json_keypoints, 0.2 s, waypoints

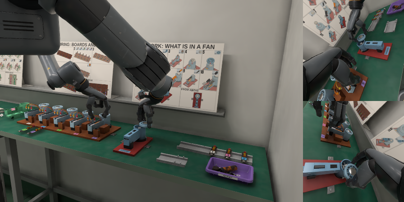R 488 117 95, 1 0 -100, -1 100 0, 49, tips 17 12 124, 26 78 125, 6 77 125, -14 43 57. L 299 206 129, 0 0 -100, -100 -6 0, 37, tips 17 -20 123, 26 -73 125, 6 -73 125, -13 -40 66. Base. Camera 68 -716 418, 46 86 -23, 88 -47 2
{"right": {"points": [487.3, 116.1, 215.3, 488.8, 82.2, 95.1, 487.9, 151.1, 95.4], "thumb": [16.6, 12.5, 123.6], "index": [26.4, 78.2, 124.6], "middle": [5.6, 77.5, 124.5], "ring": [-13.5, 42.6, 56.5]}, "left": {"points": [298.8, 205.8, 248.5, 270.6, 204.5, 128.5, 327.3, 207.7, 128.6], "thumb": [16.9, -19.9, 123.1], "index": [25.9, -73.2, 124.8], "middle": [5.6, -73.1, 124.5], "ring": [-13.1, -40.3, 66.2]}, "base": [0.0, 0.0, 0.000]}

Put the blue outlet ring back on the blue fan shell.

{"right": {"points": [478.8, 124.8, 215.2, 483.8, 99.0, 95.1, 475.5, 152.0, 95.3], "thumb": [19.6, 40.6, 118.6], "index": [25.4, 62.7, 121.8], "middle": [5.6, 64.5, 121.5], "ring": [-13.3, 41.8, 57.2]}, "left": {"points": [298.7, 205.9, 248.6, 270.6, 204.6, 128.5, 327.2, 207.7, 128.6], "thumb": [16.5, -20.6, 122.6], "index": [25.9, -74.0, 124.1], "middle": [5.6, -73.7, 124.8], "ring": [-13.4, -41.0, 65.6]}}
